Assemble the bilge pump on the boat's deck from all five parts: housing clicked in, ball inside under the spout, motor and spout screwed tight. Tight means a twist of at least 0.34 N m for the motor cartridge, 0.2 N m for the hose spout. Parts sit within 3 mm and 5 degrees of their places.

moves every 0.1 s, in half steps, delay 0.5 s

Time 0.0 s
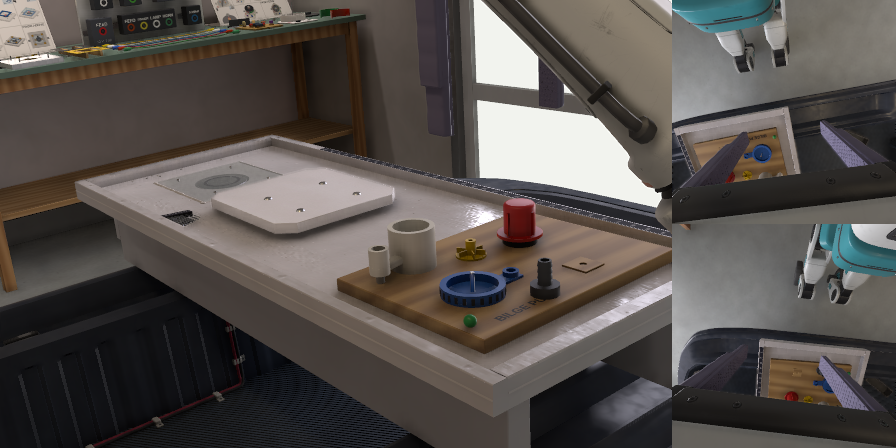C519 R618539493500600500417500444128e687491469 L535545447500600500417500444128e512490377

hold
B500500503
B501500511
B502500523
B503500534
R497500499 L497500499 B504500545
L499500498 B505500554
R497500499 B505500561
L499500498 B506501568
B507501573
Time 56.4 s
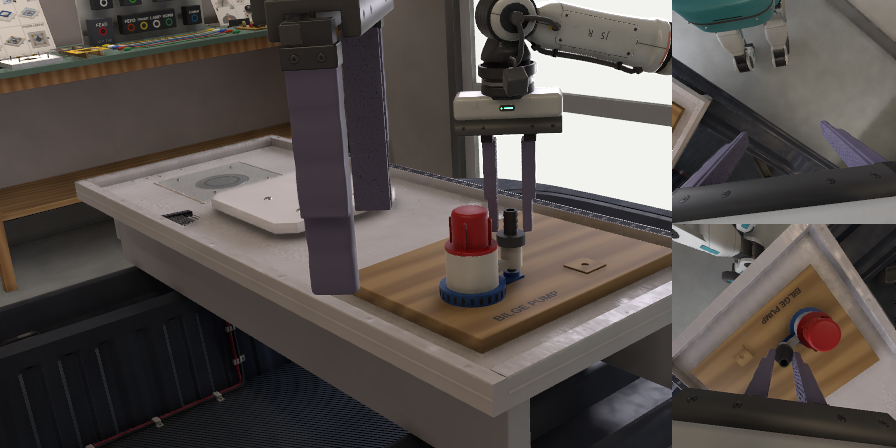C519 R549596514500600500401500511031e621550519 L500545371500600500482500402128e534490306

hold
R500500500500500500477
hold
hold
hold
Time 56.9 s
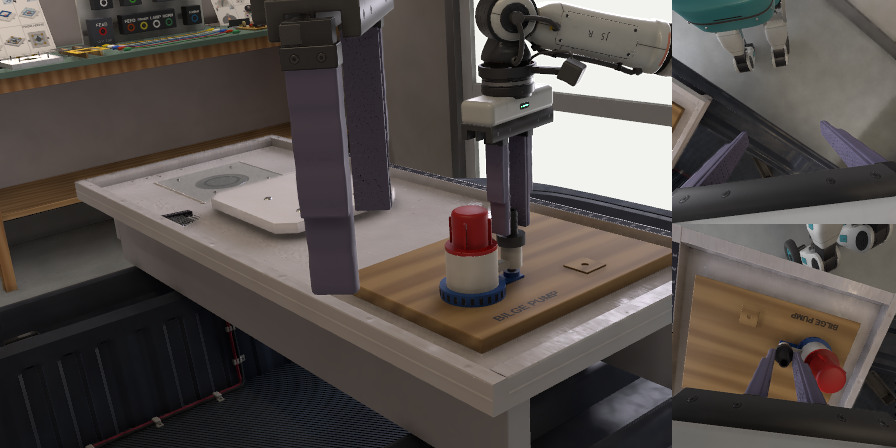C519 R549596514500600500429500429031e621551519 L500545372500600500482500402128e534490306

hold
hold
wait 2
R500500500500546500500
R500500500500592500500
R500502500500610500500e503492501
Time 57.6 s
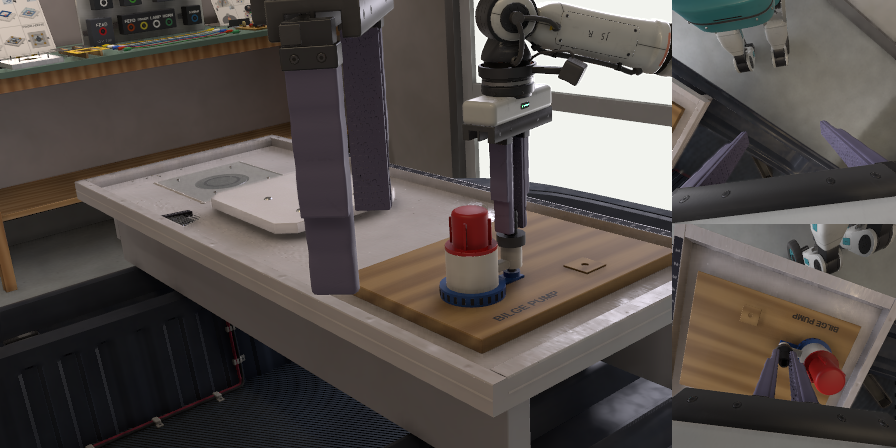C519 R549596514500600500430500428017e621551519 L500545372500600500482500402128e534490306

R500502500500610500500
R500502500500610500500
R500502500500610500500
R500502500500610500500
R500502500500612500500
R500502500500612500500
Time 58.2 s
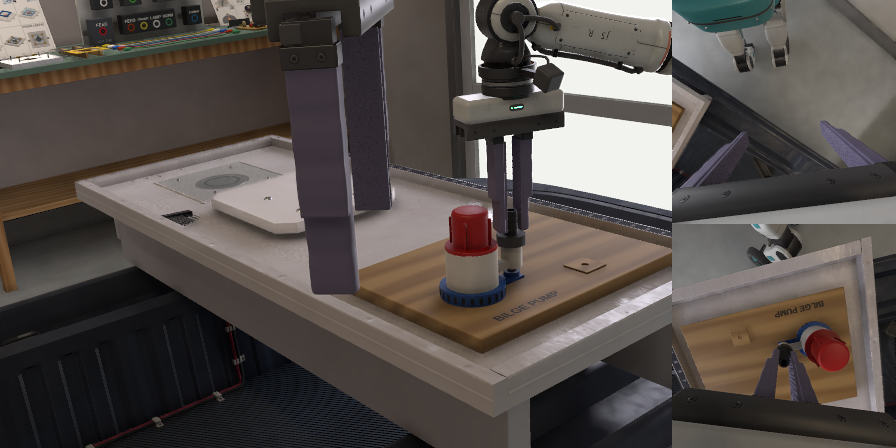C519 R549597514500600500401500485017e621550519 L500545371500600500482500402128e534490306

R500502500500610500500
R500502500500610500500
R500502500500610500500
R500504500500610500500
R500504500500610500500
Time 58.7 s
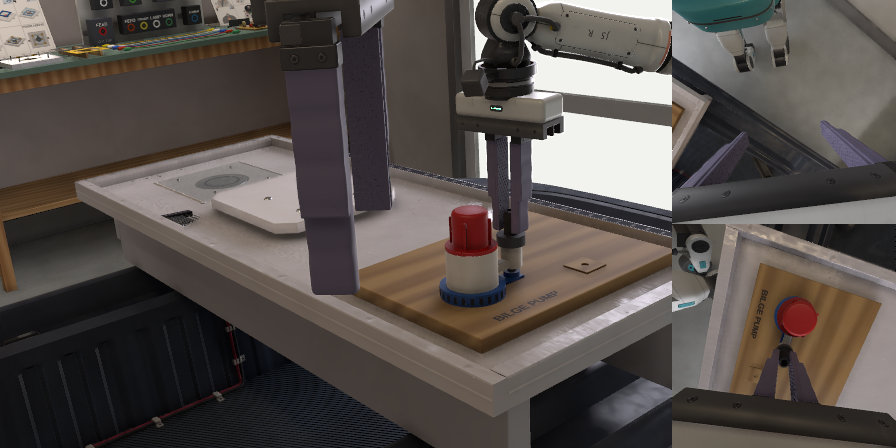C519 R549597514500600500438500578017e621550519 L500545372500600500482500402128e534490306

R500504500500612500500
R500504500500612500500
R500504500500610500500
R500504500500610500500e503496501
R500504500500610500500
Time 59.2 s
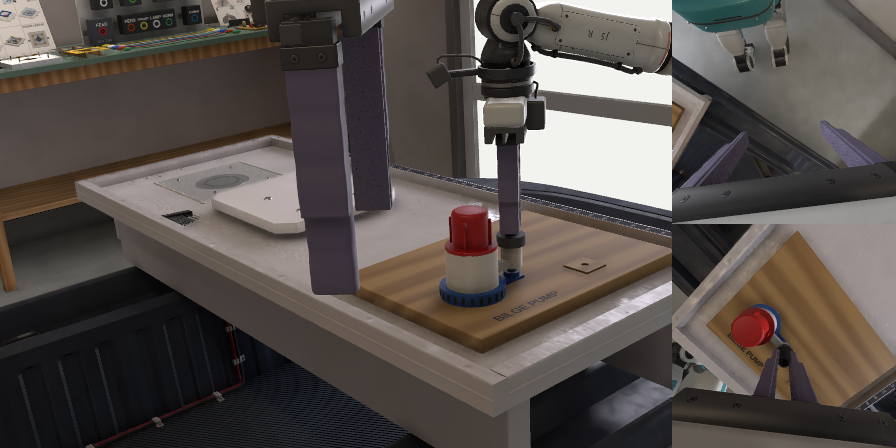C519 R549597514500600500535500594017e621550519 L500545371500600500482500402128e534490306

R500504500500610500500
R500504500500610500500
R500504500500612500500
R500504500500612500500
R500504500500602500513
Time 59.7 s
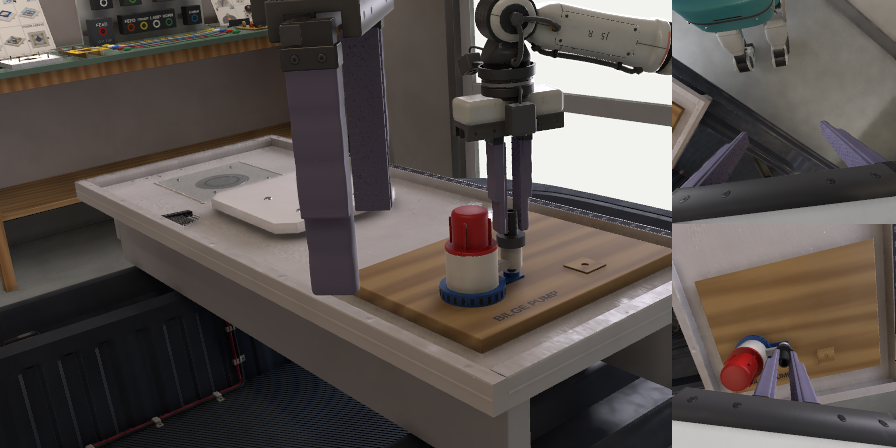C519 R549597514500600500599500516017e621550519 L500545371500600500482500402128e534490306

R500504500500564500500
hold
R500504500500504500500
hold
hold
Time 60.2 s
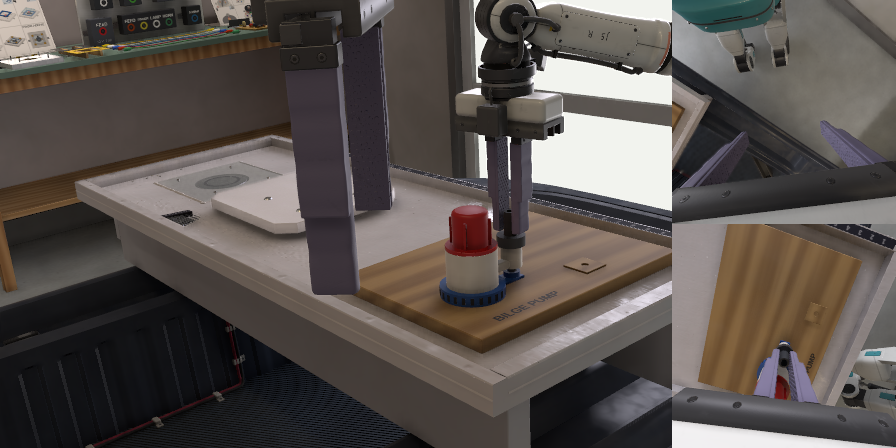C519 R549597514500600500557500418017e621550519 L500545371500600500482500402128e534490306

R500500500500490500500
R500500500500452500500
R500498500500412500500
R500498500500394500500
R500498500500390500500
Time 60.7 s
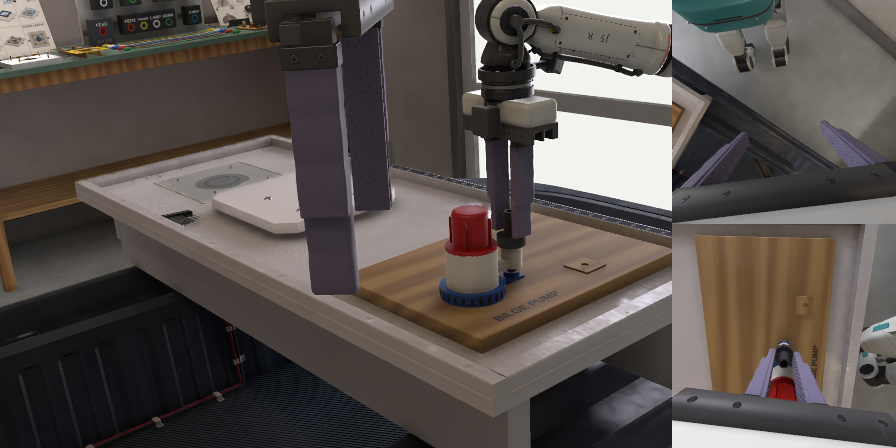C519 R549597514500600500548500412030e621551519 L500545372500600500482500402128e534491306

R500500500500390500500
R500500500500390500500e503494501
R500500500500390500500
R500498500500390500500
R498498501500390500500
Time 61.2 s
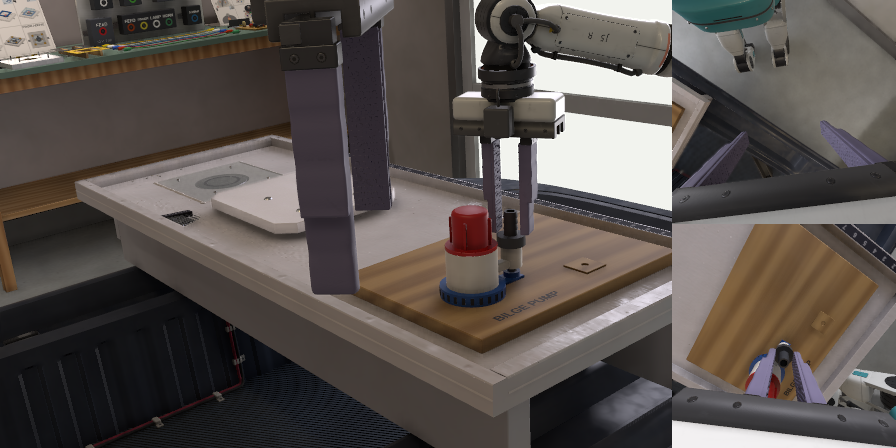C519 R549597514500600500592500460030e621551519 L500545372500600500482500402128e534490306

R500500500500390500500
R500500500498390501500
R500500500498390501500
R500500500500390500500
R500500500500390500500
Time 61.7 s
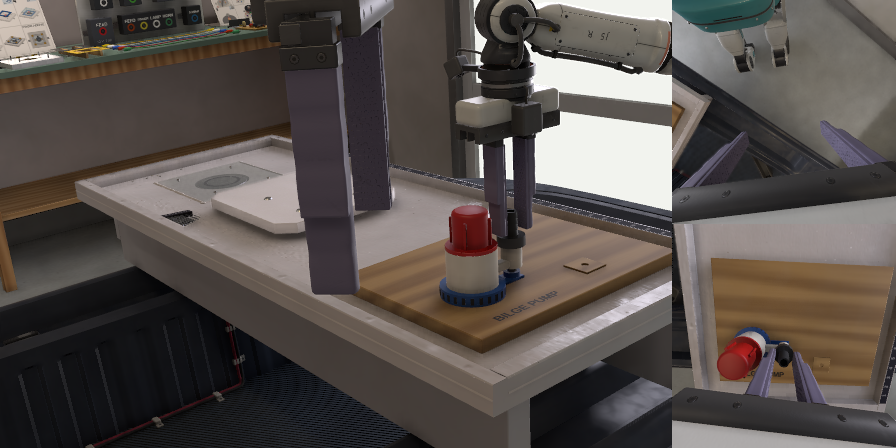C519 R549597514500600500581500559030e621550519 L500545372500600500482500402128e534490306

R500500500500390500500
R500500500500390500500
R500500500500388500500
R500500500500388500500e503494501
R500502500500390500500
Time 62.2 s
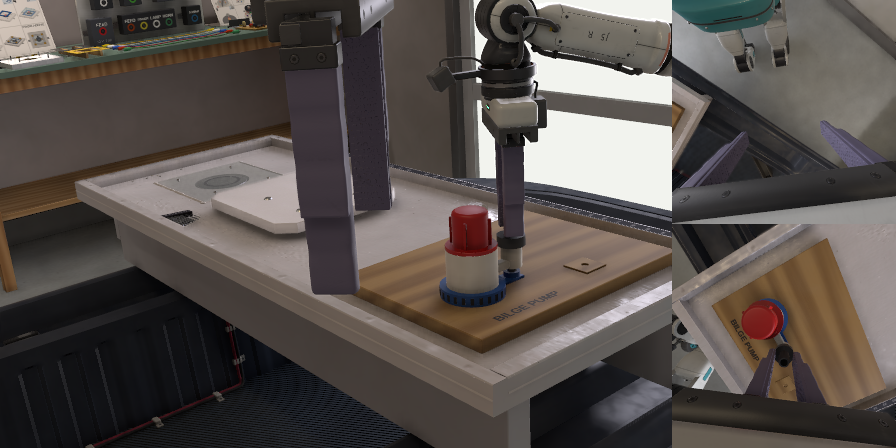C519 R549597514500600500490500599030e621551519 L500545372500600500482500402128e534490306

R500502500500390500500
R500500500500390500500
R500500500500390500500
R500500500500390500500
R500500500500398500500
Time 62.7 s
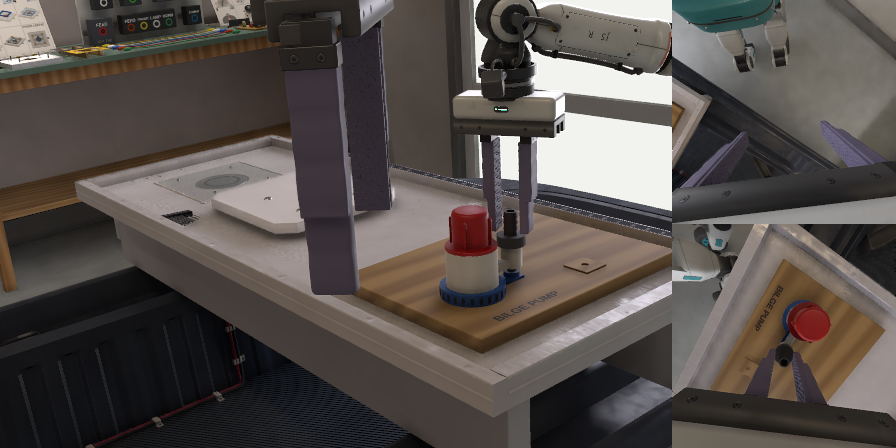C519 R549597514500600500405500531030e621550519 L500545371500600500482500402128e534491306

R500500500500436500500
hold
R500500500500496500500
R500500500500500500477
hold
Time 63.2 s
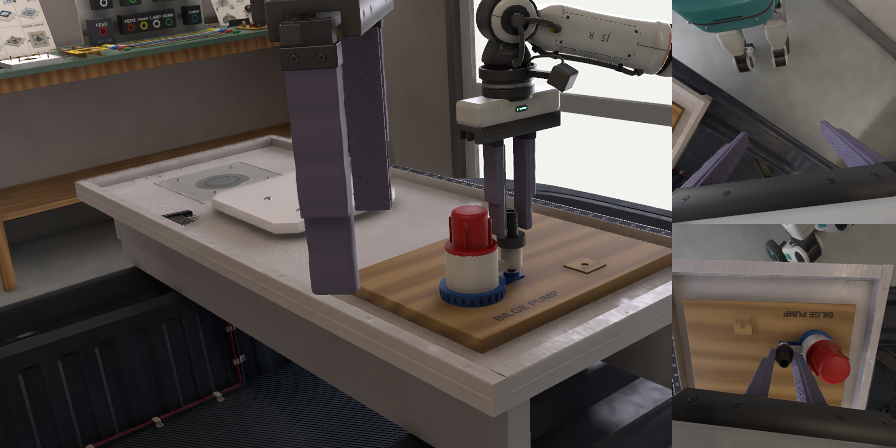C519 R549597514499600500418499443030e621551519 L500545372500600500482500402128e534491306

hold
hold
hold
hold
hold
hold
